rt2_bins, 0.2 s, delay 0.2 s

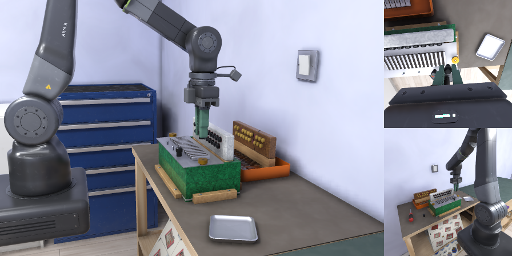R 460 -98 177, 0 -1 -100, 1 -100 1, 17. Base. Camera 160 -893 387, 32 92 -23, 95 -32 1

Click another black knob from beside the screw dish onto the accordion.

0 115 160 118 128 128 128 254 128 128 128
